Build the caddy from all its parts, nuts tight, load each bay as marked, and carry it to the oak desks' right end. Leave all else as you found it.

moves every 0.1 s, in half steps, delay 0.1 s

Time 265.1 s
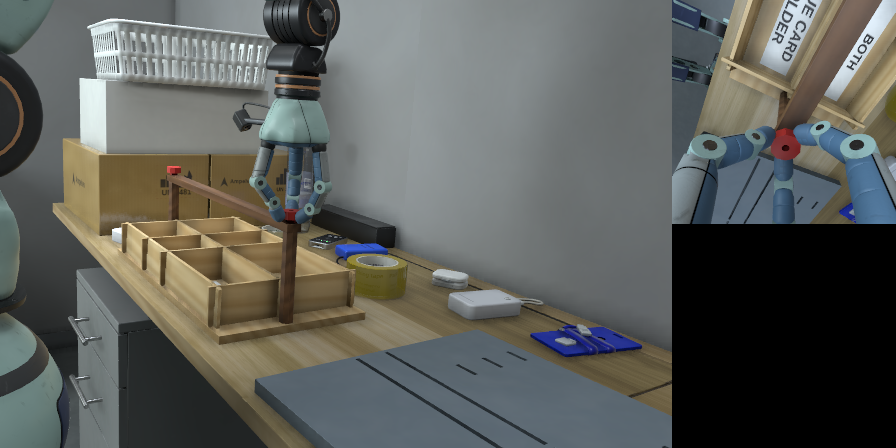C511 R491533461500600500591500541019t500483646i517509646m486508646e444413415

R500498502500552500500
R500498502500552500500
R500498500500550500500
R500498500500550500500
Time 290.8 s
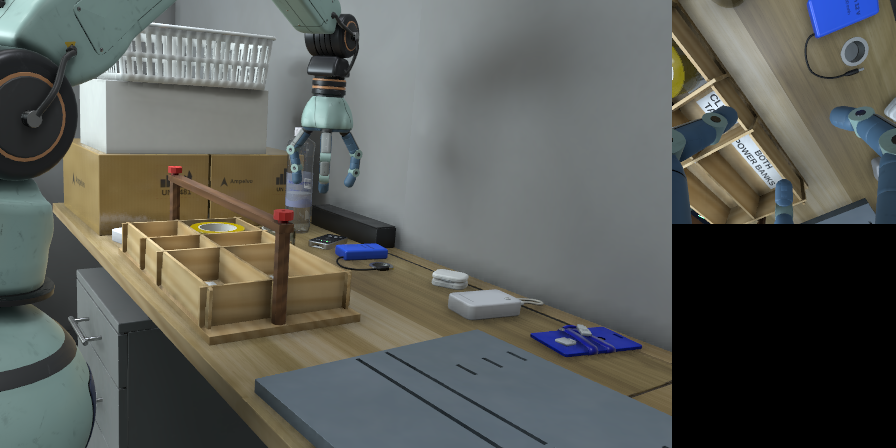C511 R496532543500600501590501456092t500446647i546527646m453527646e459440473

B539533567
B537530563
B532525553
B524519540
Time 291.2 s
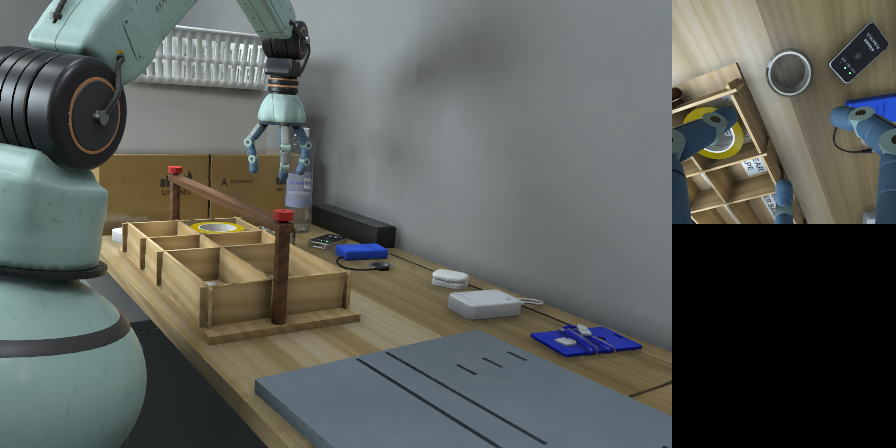C511 R473532575500600501597500475092t500446647i546527646m453527646e451440497

B513511523
hold
hold
hold
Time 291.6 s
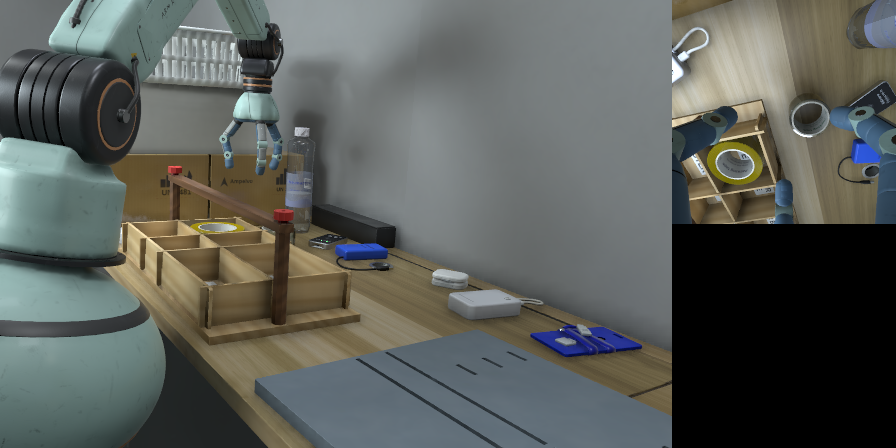C511 R465532583500600501598500480092t500446647i546527646m453527646e448440502

hold
hold
hold
hold
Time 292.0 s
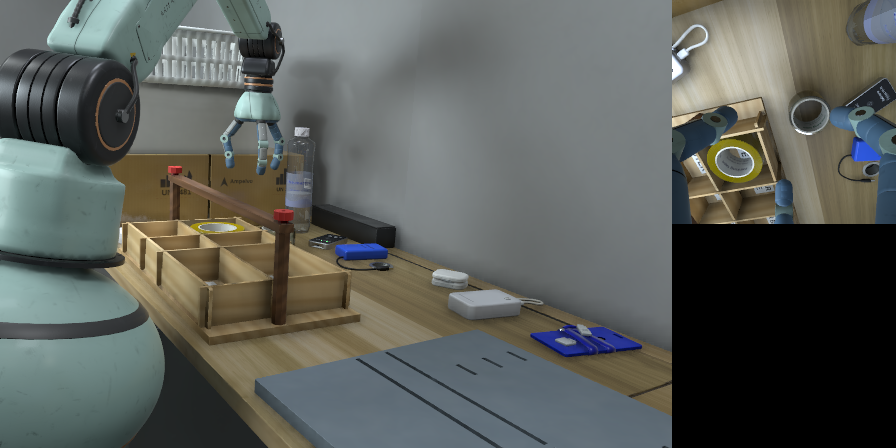C511 R465532583500600501598501480092t500446647i546527646m453527646e449440502

R510508498
R522518496500502500500
R528534496
R529550493
R531564491498502500500
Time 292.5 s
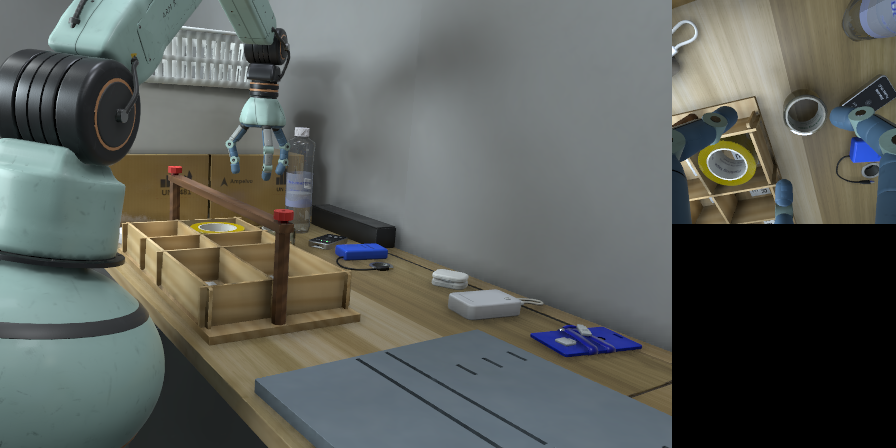C511 R469537583499600501598501479092t500446647i546527646m453527646e451442504

R535570492
R533566493
R529558491500502498500
R523546492
